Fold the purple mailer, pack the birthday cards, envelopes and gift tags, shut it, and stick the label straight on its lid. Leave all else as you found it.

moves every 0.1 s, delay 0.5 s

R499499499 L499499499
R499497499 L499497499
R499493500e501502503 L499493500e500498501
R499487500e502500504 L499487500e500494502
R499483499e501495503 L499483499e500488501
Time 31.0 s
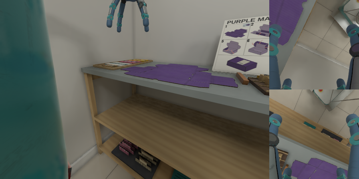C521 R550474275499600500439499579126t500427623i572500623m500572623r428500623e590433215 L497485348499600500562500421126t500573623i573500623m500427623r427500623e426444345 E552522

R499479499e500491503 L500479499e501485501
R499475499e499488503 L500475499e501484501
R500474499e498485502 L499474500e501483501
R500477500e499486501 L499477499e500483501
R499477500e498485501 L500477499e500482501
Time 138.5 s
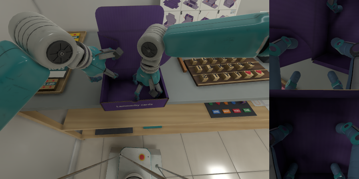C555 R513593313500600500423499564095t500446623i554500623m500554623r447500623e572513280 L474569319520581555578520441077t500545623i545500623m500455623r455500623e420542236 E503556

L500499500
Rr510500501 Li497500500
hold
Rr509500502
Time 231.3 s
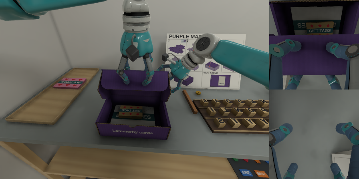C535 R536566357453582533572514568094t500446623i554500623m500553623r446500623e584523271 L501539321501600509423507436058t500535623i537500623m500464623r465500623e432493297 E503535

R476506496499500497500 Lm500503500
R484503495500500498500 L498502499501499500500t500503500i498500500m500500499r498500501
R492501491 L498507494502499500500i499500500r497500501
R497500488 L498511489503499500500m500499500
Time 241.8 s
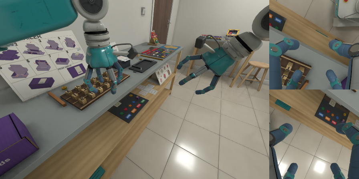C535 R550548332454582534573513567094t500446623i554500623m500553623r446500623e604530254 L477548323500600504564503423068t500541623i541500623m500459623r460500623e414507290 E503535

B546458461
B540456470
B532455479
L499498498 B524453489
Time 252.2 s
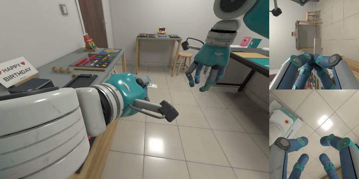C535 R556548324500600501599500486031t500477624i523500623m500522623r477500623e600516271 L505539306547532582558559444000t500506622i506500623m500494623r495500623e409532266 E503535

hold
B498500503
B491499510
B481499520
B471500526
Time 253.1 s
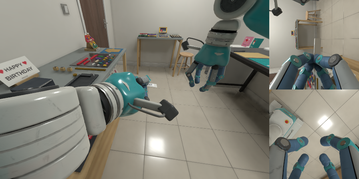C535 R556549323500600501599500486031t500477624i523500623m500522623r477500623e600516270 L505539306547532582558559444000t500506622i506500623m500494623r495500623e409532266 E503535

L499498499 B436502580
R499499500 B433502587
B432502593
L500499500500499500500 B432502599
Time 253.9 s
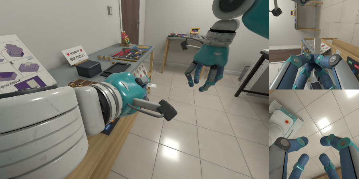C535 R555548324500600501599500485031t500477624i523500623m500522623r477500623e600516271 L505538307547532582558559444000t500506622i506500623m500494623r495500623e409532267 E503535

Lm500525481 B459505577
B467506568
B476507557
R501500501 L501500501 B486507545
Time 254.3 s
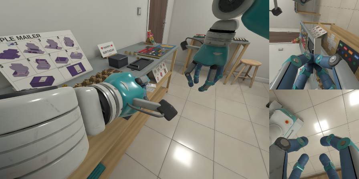C535 R555548324500600501599500486031t500477624i523500623m500522623r477500623e600516272 L504538307546532583559559444000t500506622i506500623m500494623r495500623e409532267 E503535

R501500501 B496508535
L500500502500501500500 B502508527
R501499501 B505509522
B507510525
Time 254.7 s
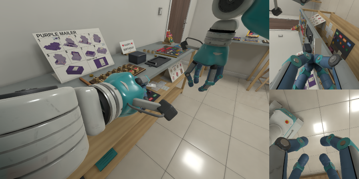C535 R555548324500600501599500486031t500477624i523500623m500522623r477500623e600516272 L504538307546532583559559444000t500506622i506500623m500494623r495500623e409533267 E503535

B509511531
B512512537
B514513545
B516514549
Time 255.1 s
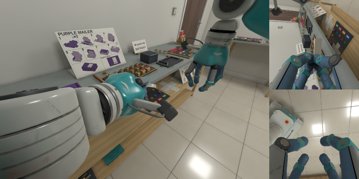C535 R555548324500600501599500486031t500477624i523500623m500522623r477500623e600516271 L505539307547532582558559444000t500506622i506500623m500494623r495500623e409532266 E503535

B517516551
B518518554
R499499500 B518520557
R499499500 B519522559
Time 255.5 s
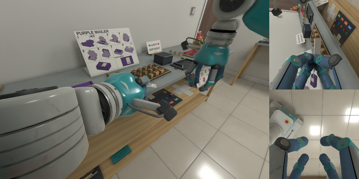C535 R555548324500600501599500486031t500477624i523500623m500522623r477500623e600516271 L505539307547532582558559444000t500506622i506500623m500494623r495500623e408532267 E503535

B519525559
B518527558
L499499500 B517529555
B515532549
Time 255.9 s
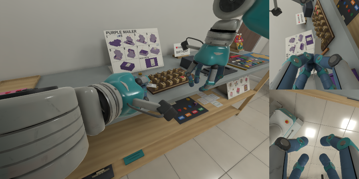C535 R555548324500600501599500486031t500477624i523500623m500522623r477500623e600516271 L505539307547532582558559444000t500506622i506500623m500494623r495500623e408532267 E503535

Lt500479484i473501478m500525482r530501473 B514534543
B512536536
B509538529
B507539520
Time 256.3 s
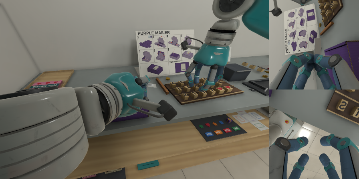C535 R555548324500600501599500486031t500477624i523500623m500522623r477500623e600516271 L505539307547532582558559444000t500506622i506500623m500494623r495500623e408532266 E503535

B505541509
L501499499 B502542499
R501499498 B500543491
hold
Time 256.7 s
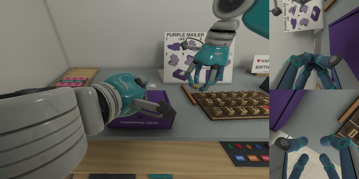C535 R555548324500600501599500486031t500477624i523500623m500522623r477500623e600516271 L504539307547532582558559444000t500506622i506500623m500494623r495500623e408532266 E503535

hold
hold
hold
hold
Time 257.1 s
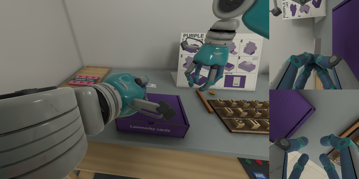C535 R555548324500600501599500486031t500477624i523500623m500522623r477500623e600516271 L504539307547532582558559444000t500506622i506500623m500494623r495500623e408532266 E503535

hold
hold
hold
hold
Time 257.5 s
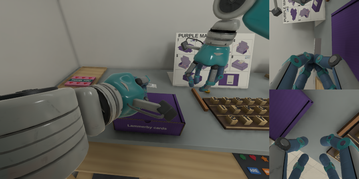C535 R555548324500600501599500486031t500477624i523500623m500522623r477500623e600516271 L505539306547532582558559444000t500506622i506500623m500494623r495500623e409532266 E503535

L516508506500497500500 B500500500
L531517512500495500500
L532518511500495500500e537508500
R500499499 L524513508500497500500t500478483i471501477m500526481r532501470e527503501
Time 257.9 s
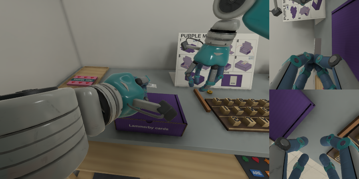C535 R555548324500600501599500486031t500477624i523500623m500522623r477500623e600516271 L505539306547532582558559444000t500506622i506500623m500494623r495500623e409532266 E503535

R486499501e496493507 L513517507498499500500t500479483i473501478m500525482r531501471e514502499
R471500503e490486515 L505522505496500500500t500479484i473501479m500524483r531501472e505503498
R463500504500499500500e483486518 L500522501493500500500e501502497
R462502504e476492515 L499519498491500501500e500502497
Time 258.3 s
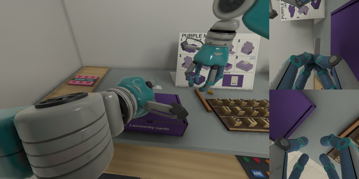C535 R555548324500600501599500486031t500477624i523500623m500522623r477500623e600516271 L511543310544532584560559446000t500506622i506500623m500494623r495500623e416535266 E503535

R463504504500498500500 L499517495488500501500e500501499
R464507504 L499517494485500501500e501500500
R464510505 L498515495484500501500e501499502
R466512504501499501500 L499513496485500502500e502498503
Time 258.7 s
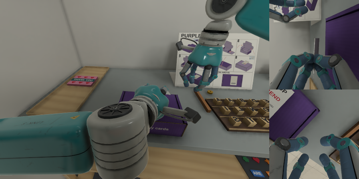C535 R549549324500600501599500486031t500477624i523500623m500522623r477500623e598513274 L518551313541534584562558447000t500506622i506500623m500494623r495500623e424536265 E503535

R474512503 L499507497491500501500e501498502
R483510502500499500500
R491505500 L500499498499500500500
hold
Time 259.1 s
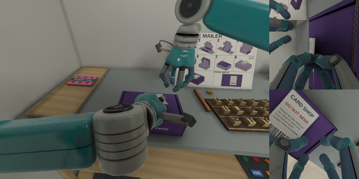C535 R533551327501600500599499488031t500477624i523500623m500522623r477500623e586511280 L517560312541549577561548437000t500506622i506500623m500494623r495500623e424537265 E503535

hold
hold
hold
R499513503
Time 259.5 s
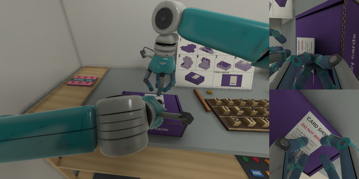C535 R522557328500600501599500489031t500477624i523500623m500522623r477500623e576511281 L517564310540560570561540431000t500506622i506500623m500494623r495500622e424536266 E503535

R498526505
R498526503
R499518501
R500509499
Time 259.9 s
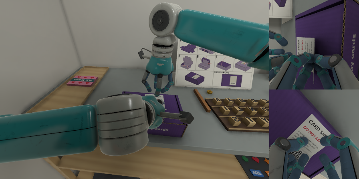C535 R521557329500600501599500489031t500477624i523500623m500522623r477500623e575511281 L517564310540560569561539431000t500506622i506500623m500494623r495500623e424536266 E503535

Rt500499500
Lt500476481i470500475m500527479r534500467
R501504499 Li467500470m500531475r536500462
Rt500498500 Lt500479484i470500475m500527479r534500467
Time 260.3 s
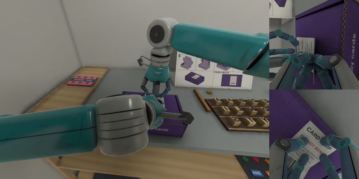C535 R520566330501600500599500489031t500477624i523500623m500522623r477500623e573513280 L517564310540560569561539431000t500506622i506500623m500494623r495500623e424536266 E503535

Lt500476481i467500470m500530475r536500462
Rm500501501 Lt500480486i472500478m500526481r531500472
Lt500493496i489500494m500510495r512500493
Ri502500501 L500497499t500501500i501500500m500499500r499500500
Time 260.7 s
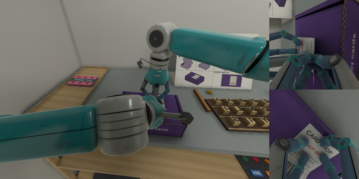C535 R520567330500600501599500490031t500478623i522500623m500522623r477500623e572514280 L517564311540560569561539431000t500506622i506500623m500494623r495500623e424536266 E503535

Rt500499501 L501497500t500502500i502500500m500498500r498500500
L501497500t500503499i503500499m500497499r497500499
Ri502500502 L501497500t500504500i504500500m500497500r496500500
L501496499t500505500i504500499m500496499r494500500
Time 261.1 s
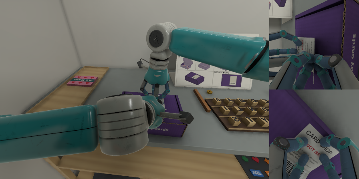C535 R520567331500600501599500490032t500477623i522500622m500522623r477500623e572514280 L517564311540560569561539431000t500506622i506500623m500494623r495500622e424536266 E503535

Rm500502501 L501496496497500500500t500513501i510500500m500491500r487500500
Ri503500502 L501495491494500500500t500512502i505500500m500496500r489500501
L501494488493500500500t500519503i509500501m500491501r481500502
Ri505500502 L501494485494501500500t500519504i505500501m500495501r481500503
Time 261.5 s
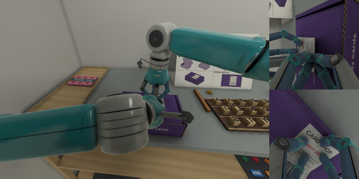C535 R520567331500600501599500490032t500477623i522500623m500522623r477500623e572514280 L517564311540560569561539431003t500507622i509500623m500491623r493500623e425536266 E503535

L501495484496501500500t500524503i507500500m500493500r477500502
L499493482t500524504r476500503
Ri500500499 L494486475t500527504i505500500m500495500r474500503e494503495
Ri499500499m500503502 L487482472t500512502r479500501e490503495
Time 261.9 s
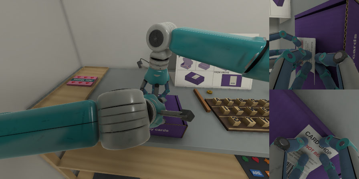C535 R520567330500600501599500490031t500477623i520500623m500522623r477500623e572514280 L517564310539563567561537430013t500511620i516500623m500485623r490500620e425536266 E503535

Rm500502501r502500501 L489487481t500493500r491500499
Rt500501500m500499500r503500501 L495494491t500488500r498500499
R502504500501500500500 Lt500490500r503500500
Rm500499499 Lr506500500
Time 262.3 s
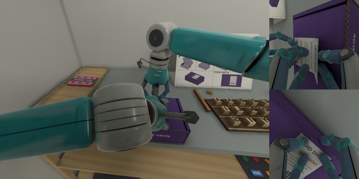C535 R520567330500600501599500490031t500478623i524500624m500522623r476500623e572514280 L517563305539567563560533427033t500524621i522500623m500478623r478500621e425537265 E503535

Lr509500500
R500495499i499500500r497500502 Lr511500500
R500487500500501500500r496500502 Lr510500500
R500483496r497500501 L500499499r508500500
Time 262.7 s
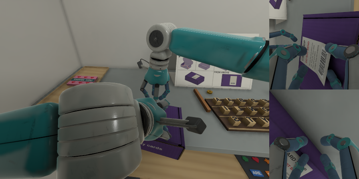C535 R520568330500600500599500489034t500477624i523500624m500524624r479500623e572514280 L514558297540567563560533427042t500531623i525500623m500475623r459500623e422537264 E503535

R499489483500501500500 Lr508500499
R498496473r500500499 Lr509500499
R498499470e512511491 Lt500501500r509500498
R498501473 Lr509500498
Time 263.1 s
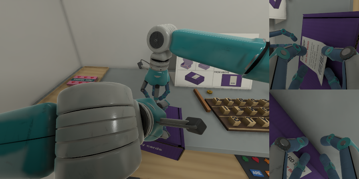C535 R521568330500600501599500490032t500478623i523500624m500523623r480500623e572514280 L514558297540567563560532427037t500526623i525500623m500475623r467500623e422537264 E503535

R498504480 Lr506500498
R497506488
R498508494
R499509498 Lr501500500
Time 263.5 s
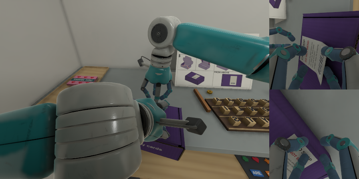C535 R520563324500600501599500488032t500478623i523500624m500523623r477500624e575516278 L513558297539567563561532427037t500525623i525500623m500475623r470500624e422537263 E503535

R500510499r497500502
R500510499i501500500r496500502
Lr501500499
Rt500499500r495500503
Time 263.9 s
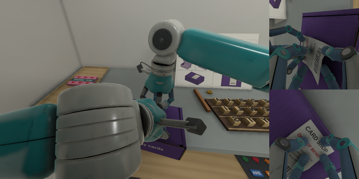C535 R519565316500600501599500488032t500478623i523500624m500523623r479500622e578520275 L513558297539567563560532427038t500526623i525500623m500475623r477500622e422538263 E503535

Ri502500501r494500503 Lr501500499
Rm500499501
Rr493500503
Rr492500503
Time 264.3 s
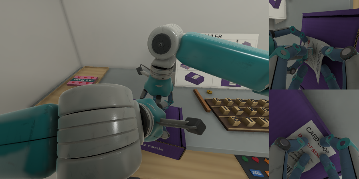C535 R519567316500600501599501488032t500478623i522500623m500523623r480500622e578520275 L514558297539567563560533427038t500526623i525500623m500475623r476500624e422538264 E503535

Ri503500501 L499497498r501500499
Ri503500502r491500504 L498496496r501500498
L498496495r501500498
Rr490500504 L498496495r500500499
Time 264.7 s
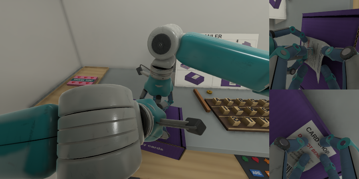C535 R519567316500600501599500488032t500478623i522500622m500523623r480500622e578520275 L514558297540567563560533427038t500526623i525500623m500475623r475500624e422538264 E503535

Ri504500502 L499496496r499500501
Rr491500503 L499496496
L498497496r499500501
Rt500498500r490500503 L498497496
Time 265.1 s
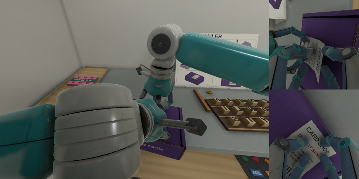C535 R519567316500600501599500488032t500478623i522500622m500523623r480500622e578520275 L513558297540567563560533427038t500526623i525500623m500475623r475500623e422538263 E503535

Ri505500502m500499501
Rt500498501m500499502
L500499500
Rt500500501r490500503
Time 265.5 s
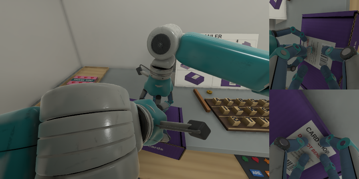C535 R519567316500600501599500488032t500478623i522500623m500523623r478500623e578520275 L513556294539567563560533427038t500526623i525500623m500475623r475500623e422538263 E503535

hold
Ri505500502
hold
Rt500501500i505500502
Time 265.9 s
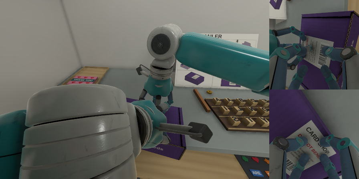C535 R519567316500600501599500488033t500476623i522500623m500523623r478500623e578520275 L512556293539567563560533427038t500526623i525500623m500475623r474500623e422538262 E503535

hold
L500500502
Rr493500502
Rt500501499m500500501
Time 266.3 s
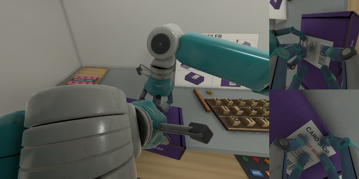C535 R519567316500600501599500488033t500476624i522500623m500523623r476500624e578520275 L512556293539567563560533427038t500526623i525500623m500475623r474500623e422539262 E503535

hold
hold
R500505499r494500501 L482491497e485498501
R500500499i506500502 L465484494500498500500e471496499
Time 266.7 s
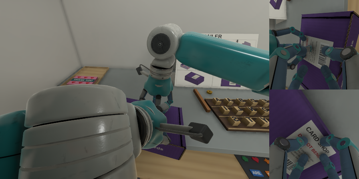C535 R519567316500600501599500488033t500477624i522500623m500523623r476500624e578520275 L512556293539567563560533427038t500526623i525500623m500475623r474500623e422539262 E503535

R499495498 L457485500502492501500e471497494
R498491494m500501500r501500500 L458490507505486501500e477500489
R494493485i499500500m500500499r505500499 L459493513507482501500e482502488
R490499478i496500499r506500499 L458495517507479501500e485502489
